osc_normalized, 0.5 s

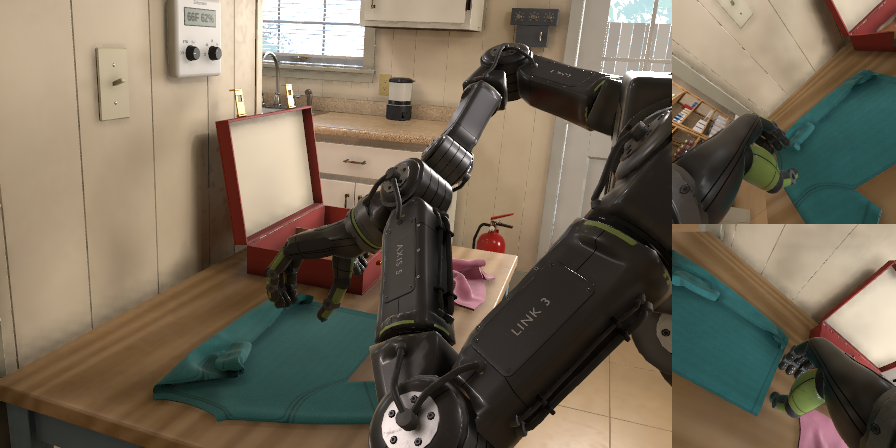R 440 -137 93, 0 1 -100, 100 -1 0, 36, tips 15 22 124, 21 72 125, 4 72 125, -13 73 122, -28 75 110. L 445 119 128, 20 3 -98, -97 10 -20, 36, tips 15 -22 125, 21 -72 125, 4 -72 125, -12 -73 122, -28 -75 109. Base. Camera 125 838 461, 35 -89 -27, -92 -38 4

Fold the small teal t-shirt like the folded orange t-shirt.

[-0.001, 0.002, 0.003, 0.000, 0.000, 0.000, 0.25, 0.000, 0.000, 0.000, 0.000, 0.000, 0.000, 0.000, 0.000, 0.000, 0.000, 0.000, 0.000, 0.000, 0.000, 0.000, -0.416, 0.083, -0.173, 0.007, 0.184, -0.240, 0.25, 0.000, 0.000, 0.000, 0.000, 0.000, 0.000, 0.000, 0.000, 0.000, 0.000, 0.000, 0.000, 0.000, 0.000, 0.000, 0.000, 0.000, 0.000]
